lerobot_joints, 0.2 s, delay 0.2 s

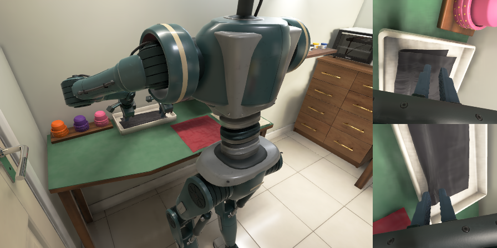R joints 82 0 -126 79 -125 56 14, 503 17 800, 45 -2 -89, 89 -4 45, 16. L joints 63 36 -94 82 44 -52 -28, 569 198 796, 46 0 -89, 89 -3 46, 16. Torso joints 445. Base. Camera -383 434 1374, 70 -46 -55, -54 -84 2
{"right_j1.pos": 81.8, "right_j2.pos": 0.3, "right_j3.pos": -125.6, "right_j4.pos": 78.9, "right_j5.pos": -124.9, "right_j6.pos": 55.8, "right_j7.pos": 13.8, "right_grip.pos": 15, "left_j1.pos": 63.1, "left_j2.pos": 36.5, "left_j3.pos": -94.0, "left_j4.pos": 81.8, "left_j5.pos": 43.7, "left_j6.pos": -52.2, "left_j7.pos": -28.3, "left_grip.pos": 15, "t1.pos": 445.1, "forward.pos": 0.0, "left.pos": 0.0, "turn_left.pos": 0.0}

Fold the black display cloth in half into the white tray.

{"right_j1.pos": 85.0, "right_j2.pos": 0.7, "right_j3.pos": -124.1, "right_j4.pos": 86.6, "right_j5.pos": -124.9, "right_j6.pos": 60.6, "right_j7.pos": 18.0, "right_grip.pos": 15, "left_j1.pos": 65.8, "left_j2.pos": 40.1, "left_j3.pos": -92.9, "left_j4.pos": 84.9, "left_j5.pos": 47.3, "left_j6.pos": -53.8, "left_j7.pos": -31.7, "left_grip.pos": 15, "t1.pos": 445.1, "forward.pos": 0.0, "left.pos": 0.0, "turn_left.pos": 0.0}
